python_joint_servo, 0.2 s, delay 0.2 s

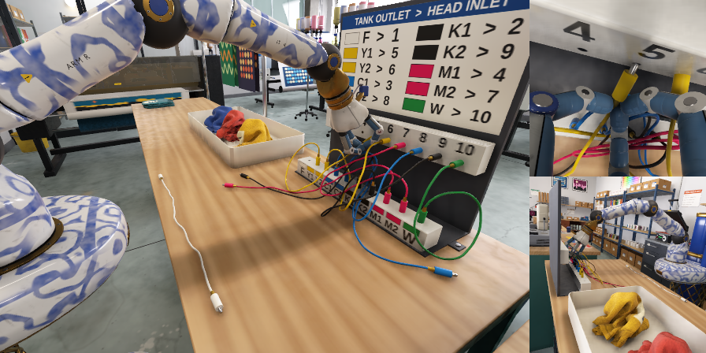R joints -2 56 -8 55 3 37 103, 805 -40 952, 53 -8 -85, -25 -97 -6, 3, tips 0 -14 132, 10 6 131, -1 2 133. Torso joints 527. Base. Camera 285 -487 1190, 41 80 -44, 88 -47 -3
arm.servo_j([-0.029, 0.976, -0.134, 0.964, 0.060, 0.649, 1.794])
arm.gripper.move(0.003)
arm.move_thumb(0.000, -0.014, 0.132)
arm.move_index(0.010, 0.006, 0.131)
arm.move_middle(-0.001, 0.002, 0.133)
torso.move(0.527)
base.move(0.000, 0.000, 0.000)

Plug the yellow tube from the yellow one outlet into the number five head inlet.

arm.servo_j([-0.027, 0.910, -0.124, 1.115, 0.068, 0.462, 1.775])
arm.gripper.move(0.000)
arm.move_thumb(0.000, -0.008, 0.129)
arm.move_index(0.004, 0.002, 0.127)
arm.move_middle(0.007, -0.003, 0.126)
